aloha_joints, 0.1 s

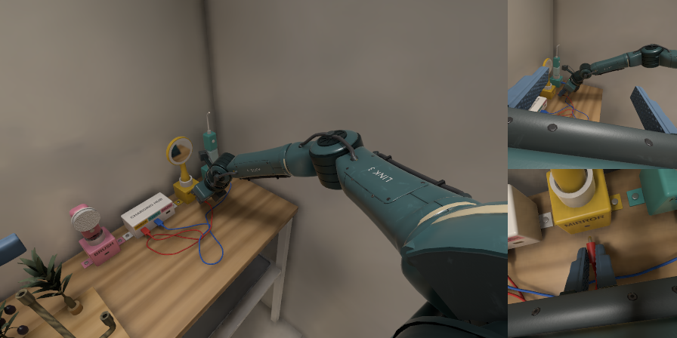R joints 76 28 -107 53 -94 30 14, 681 -219 37, 53 19 -83, 31 -95 -2, 11. L joints 18 28 2 137 -96 65 -20, 396 98 392, 43 -90 -7, -90 -43 -4, 110. Torso joints 494. Base. Head -32 37. Camera 103 -47 587, 68 -43 -60, -53 -85 0
[0.308, 0.486, 0.034, 2.384, -1.672, 1.131, -0.353, 1.00, 1.320, 0.491, -1.873, 0.931, -1.634, 0.517, 0.245, 0.10, 0.494, 0.000, 0.000, 0.000, -0.564, 0.643]

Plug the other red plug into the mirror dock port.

[0.308, 0.486, 0.033, 2.384, -1.672, 1.131, -0.352, 1.00, 1.312, 0.471, -1.860, 0.895, -1.615, 0.523, 0.217, 0.00, 0.494, 0.000, 0.000, 0.000, -0.564, 0.643]
